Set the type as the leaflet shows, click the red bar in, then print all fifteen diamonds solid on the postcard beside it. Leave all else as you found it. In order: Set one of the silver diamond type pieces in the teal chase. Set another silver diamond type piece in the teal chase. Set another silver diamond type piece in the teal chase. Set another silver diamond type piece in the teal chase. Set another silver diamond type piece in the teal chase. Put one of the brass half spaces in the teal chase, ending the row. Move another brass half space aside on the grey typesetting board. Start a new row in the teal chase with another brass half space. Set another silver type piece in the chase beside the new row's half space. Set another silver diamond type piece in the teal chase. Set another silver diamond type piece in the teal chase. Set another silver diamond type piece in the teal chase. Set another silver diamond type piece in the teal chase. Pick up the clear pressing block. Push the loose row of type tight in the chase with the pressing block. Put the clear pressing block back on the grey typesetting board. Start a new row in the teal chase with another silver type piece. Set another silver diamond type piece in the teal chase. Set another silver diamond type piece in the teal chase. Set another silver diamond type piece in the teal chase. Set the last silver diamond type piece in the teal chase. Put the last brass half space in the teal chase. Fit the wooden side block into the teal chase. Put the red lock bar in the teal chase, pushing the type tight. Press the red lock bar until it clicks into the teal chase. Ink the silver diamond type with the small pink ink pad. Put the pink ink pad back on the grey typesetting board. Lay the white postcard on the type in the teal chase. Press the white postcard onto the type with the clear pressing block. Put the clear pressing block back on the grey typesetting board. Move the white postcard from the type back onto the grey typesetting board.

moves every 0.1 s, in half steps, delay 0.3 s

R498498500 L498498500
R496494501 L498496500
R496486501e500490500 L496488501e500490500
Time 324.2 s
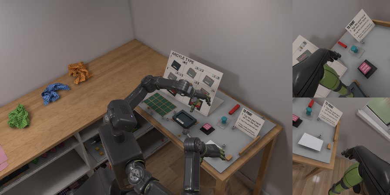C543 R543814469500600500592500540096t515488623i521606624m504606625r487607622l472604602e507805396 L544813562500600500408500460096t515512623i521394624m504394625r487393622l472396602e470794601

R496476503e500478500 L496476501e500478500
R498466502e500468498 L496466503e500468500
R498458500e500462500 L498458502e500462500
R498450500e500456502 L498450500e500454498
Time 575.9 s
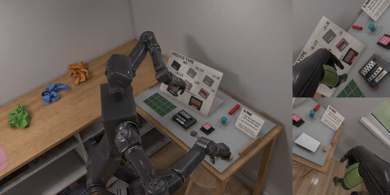C543 R554811468499600500583501555029t515516624i515577625m506544574r490541566l479539559e480759398 L514801585495599512409500459005t515468624i516438625m506457573r490459563l479461558e474740639

R553580570502488498500 L472414578494526499500r500501501
R548570562501490496500e569520569 L469422585494526499500
R543554555501492496500 L467432589494528499500
R535538545502494498500 L466454594494528499500
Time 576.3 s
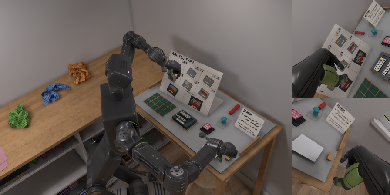C543 R567832485499600500578501563029t515516624i515577625m506544574r490541566l479539559e503761414 L508779603498600508402500479005t515468625i516438625m507456574r490460565l478462559e440748655

R526524534500496498500 L467480596494528499500
R515510518500498498500 L472514580494526501500
L478536559496522501500
L484542537498516500500
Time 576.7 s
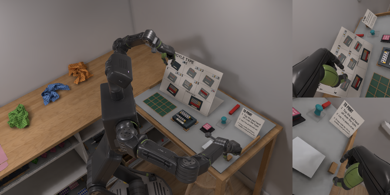C543 R575842495500600500575500567029t515516624i515577625m506544574r490541566l479539559e513765425 L502770623500600502400500498005t515468625i516438625m507456574r490460566l479462559e423762657

L489536520500508500500e477532494
L495522507500504500500
hold
hold
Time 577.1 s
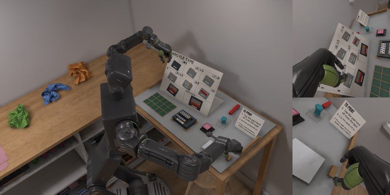C543 R576842496500600500574500567029t515516624i515577625m506544574r490541566l479539559e513765426 L498778633500600500401500510005t515468625i516438625m507456574r490460566l479462559e414771656

hold
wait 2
R497498496 L497496496
R499498494
R499498494
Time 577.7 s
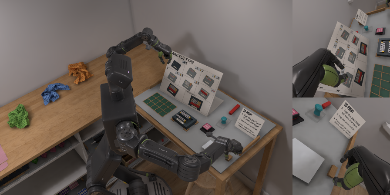C543 R576842496500600500574500567029t515516624i515577625m506544574r490541566l479539559e513766426 L498779634500600500401500511005t515468625i516438625m507456574r490460566l479462559e414772656

hold
hold
R492508503
R487518506500502500500
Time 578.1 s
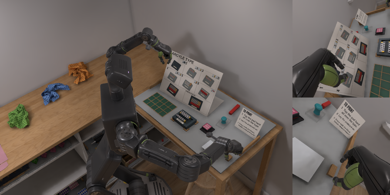C543 R576842495500600500574500567029t515516624i515577625m506544574r490541566l479539559e513766425 L498779633500600500401500511005t515468625i516438625m507456574r490460566l479462559e414772656

R489524504
R496522501
R500520498
R499514496
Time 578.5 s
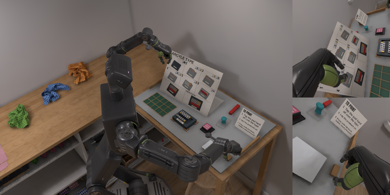C543 R574846496500600500575500566029t515516624i515577625m506544574r490541566l479539559e513767426 L498779633500600500401500511005t515468625i516438625m507456574r490460566l479462559e414772656

R497508496 L497498496
R498504498
hold
hold
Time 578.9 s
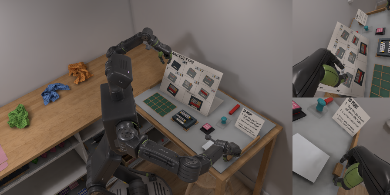C543 R575849496500600500575500566029t515516624i515577625m506544574r490541566l479539559e514769426 L498779633500600500401500511005t515468625i516438625m507456574r490460566l479462559e414772656

Rt500506500i500495500
hold
Ri500495500
Rt500504500i499495500
Ri499495500
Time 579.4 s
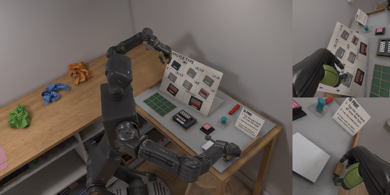C543 R575849496500600500575500566025t515519624i515575625m506543574r490541566l479539559e514769426 L498779633500600500401500511005t515468625i516438625m507456574r490460566l479462559e414772656

Rt500503500i500495500
R498498498500502500500i501495499
Rt501511498i502488497m500500498r500500498l500500498
Rt502520495i503480494m501500497r500500497
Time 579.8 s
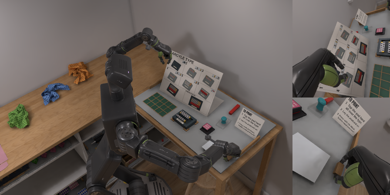C543 R575849496500600500575500566020t515522624i515571626m506543574r490541566l479539559e514769426 L498779633500600500401500511005t515468625i516438625m507456574r490460566l479462559e414772656

Rt502522494i502480494l501500497
Rt502522494i502479494m500500497r500500497
Rm500500497r500500497l501501498
Rm500500497l500501498
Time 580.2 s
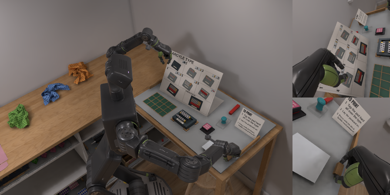C543 R574849496500600500576500566018t515523624i516569625m506543571r490541564l478539557e514769426 L498779633500600500401500511005t515468625i516438625m507456574r490460566l479462559e414772656

Rm500500497r500500497l500500498
Rm500500497l500500498
R498494498m500500497r500501497l500501498
R498478500
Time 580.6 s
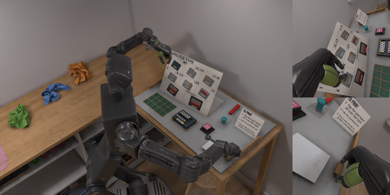C543 R574849496500600500576500566017t515524624i515569625m507543568r490540561l479540555e514769426 L498779633500600500401500511005t515468625i516438625m507456574r490460566l479462559e414772656

R495460505m500501498r499501498l500501498
R477452529e500474500
R457454555e509472515
R445458577m500501499r500501499
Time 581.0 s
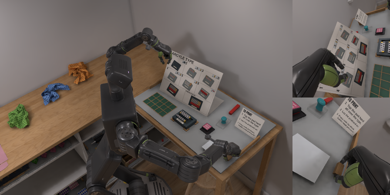C543 R574848496500600500576500566017t515524624i515569625m507543565r490541558l479541552e514768426 L498779633500600500401500511005t515468625i516438625m507456574r490460566l479462559e414772656

R437466587500502500500
R434466593
R431474592500502500500
R430480594
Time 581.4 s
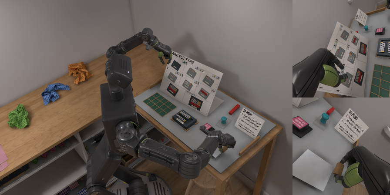C543 R567839507500600499575501566018t515524624i515569625m507545563r490542557l478541551e515763428 L498779633500600500401500511005t515468625i516438625m507456574r490460566l479462559e414772656

R430486594
R430490594502502500500
R432494594
R433502589
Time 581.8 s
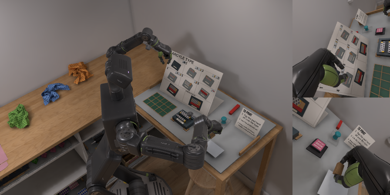C543 R551833530500600499576501565018t515524624i515569625m507545563r490542556l478541551e522762443 L498779633500600500401500511005t515468625i516438625m507456574r490460566l479462559e414772656

R436508583500502500500
R444514573
R452518562t501522494r500501499
R463518543
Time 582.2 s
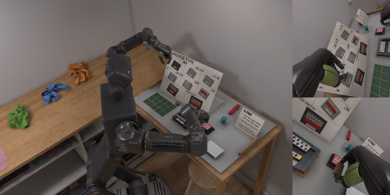C543 R538833547500600500577500564018t515524624i515569625m507545563r490542556l478541551e526764457 L498779633500600500401500511005t515468625i516438625m507456574r490460566l479462559e414771656

R475516529
R486510515
R494502503
hold
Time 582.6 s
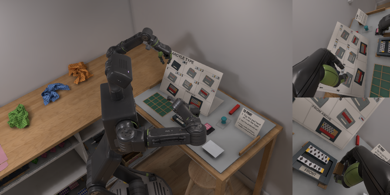C543 R528837562500600499577500563018t515524624i515569625m507545563r490543556l478541551e527769475 L498779633500600500401500511005t515468625i516438625m507456574r490460566l479462559e414771656

hold
R495508497500496500500
R491518498500494500500
R493520497
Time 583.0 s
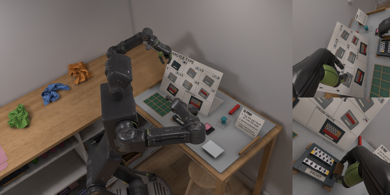C543 R527838563500600499577500563018t515524624i515569625m507545563r490543556l478541551e526769476 L498779633500600500401500511005t515468625i516438625m507456574r490460566l479462559e414771656

R496514499
R496506501
R494500503
R492498503
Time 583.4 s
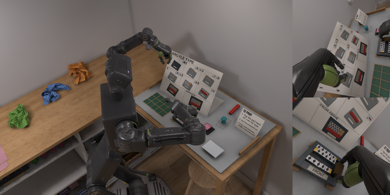C543 R526842563500600499576500565018t515524624i515569625m507545563r490543556l478541551e526772476 L498779633500600500401500511005t515468625i516438625m507456574r490460566l479462559e414771656

R494498503
R500498498
R505498495
R511496496
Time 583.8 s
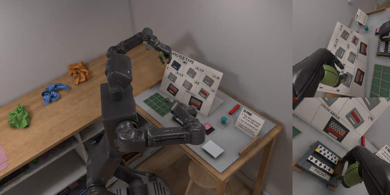C543 R525842564500600499576500565018t515524624i515569625m507545563r490543556l478541551e526772477 L498779633500600500401500511005t515468625i516438625m507456574r490460566l479462559e414771656

R514496501
R514498508
R508498511
R499498508
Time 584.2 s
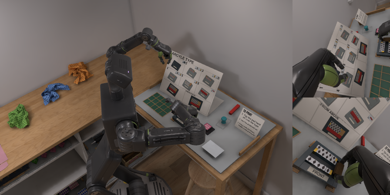C543 R527842564500600499576500565018t515524624i515569625m507545563r490543556l478541551e526772476 L498779633500600500401500511005t515468625i516438625m507456574r490460566l479462559e414771656

R495498505
R494498503
hold
R498502498
